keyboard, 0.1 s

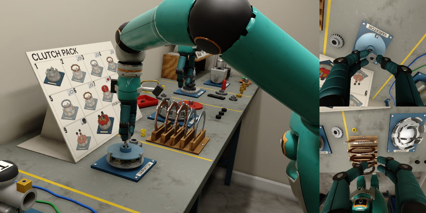R 95 223 991, 0 100 0, 35 0 94, 20, tips 0 -19 145, 12 18 146, -12 18 147. L -56 310 738, 0 100 0, -2 0 -100, 15, tips 0 16 144, 12 -17 146, -12 -16 145. Base. Camera 406, 3 30 95, 100 -10 0

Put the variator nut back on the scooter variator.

R> x1 L> w1 x15
